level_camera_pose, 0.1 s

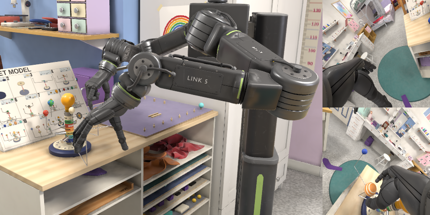R -201 338 1210, 1 100 -1, -69 0 -72, 30, tips 13 10 104, 13 69 105, 5 36 62, -8 34 54, -18 33 49. L -124 309 776, 0 100 0, 100 0 3, 81, tips 13 10 103, 18 -89 104, 3 -90 105, -11 -90 102, -24 -88 86. Base. Camera 525, 1 27 96, 100 -2 0
R450585553501600499431500428030t500500500i500500500m500500500r500500500l500500500 L469577444500600500600500503081t500500500i500500500m500500500r500500500l500500500 B500500500

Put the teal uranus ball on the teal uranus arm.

R454579560501600498431500428026t500503500i500497500r500500501
